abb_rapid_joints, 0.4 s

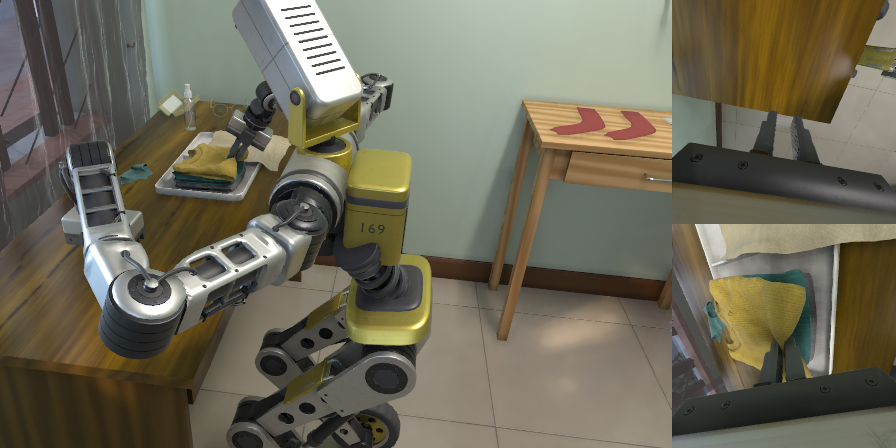R joints 90 106 -86 140 -104 68 -61, 341 -370 830, 50 0 -87, -86 -13 -50, 6. L joints 107 68 -85 122 107 -104 -32, 342 267 898, -1 0 -100, -100 -1 1, 20. Torso joints 240. Base. Camera -110 984 1484, 10 -85 -51, -99 -15 5
T_ROB_R: MoveAbsJ [90.1,106.0,-85.8,139.8,-104.2,68.1,-60.8], vmax, fine, tool0;
T_ROB_R: g_MoveTo 6.1;
T_ROB_L: MoveAbsJ [106.7,67.9,-85.1,122.3,107.0,-103.7,-32.4], vmax, fine, tool0;
T_ROB_L: g_MoveTo 20.2;
Set_torso [240.4];
Set_base [0.0,0.0,0.0];

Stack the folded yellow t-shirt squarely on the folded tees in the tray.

T_ROB_R: MoveAbsJ [89.7,106.3,-86.2,139.3,-103.7,67.8,-59.2], vmax, fine, tool0;
T_ROB_R: g_MoveTo 4.3;
Set_base [-0.2,0.0,0.0];
